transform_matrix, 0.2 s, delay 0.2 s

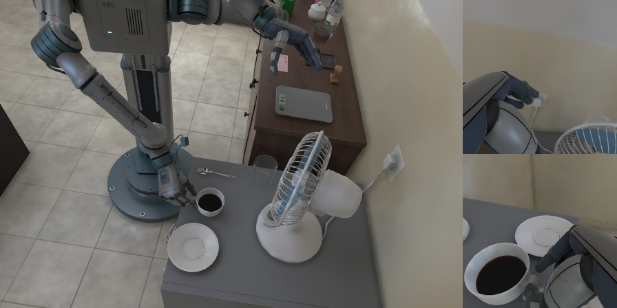R 563 233 55, 3 62 -79, 99 -10 -3, 11, tips 15 27 122, 15 68 123, 7 36 87, -9 31 78, -18 32 70. L 404 486 448, 75 17 -64, 13 -99 -12, 93, tips 15 10 122, 21 -103 119, 4 -105 123, -13 -106 119, -28 -102 98. Camera 1077 251 922, -63 10 -77, 3 99 11
right matrix: 0.095 0.995 0.033 0.563 0.781 -0.096 0.617 0.233 0.617 -0.033 -0.786 0.055; gripper: 0.011; thumb: 0.015 0.027 0.122; index: 0.015 0.068 0.123; middle: 0.007 0.036 0.087; ring: -0.009 0.031 0.078; little: -0.018 0.032 0.070
left matrix: 0.648 0.125 0.751 0.404 -0.007 -0.985 0.171 0.486 0.762 -0.116 -0.637 0.448; gripper: 0.093; thumb: 0.015 0.010 0.122; index: 0.021 -0.103 0.119; middle: 0.004 -0.105 0.123; ring: -0.013 -0.106 0.119; little: -0.028 -0.102 0.098

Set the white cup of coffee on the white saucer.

right matrix: 0.095 0.995 0.036 0.563 0.780 -0.097 0.618 0.241 0.618 -0.031 -0.785 0.045; gripper: 0.010; middle: 0.006 0.036 0.087; little: -0.017 0.032 0.071
left matrix: 0.647 0.126 0.752 0.404 -0.007 -0.985 0.171 0.486 0.762 -0.116 -0.637 0.448
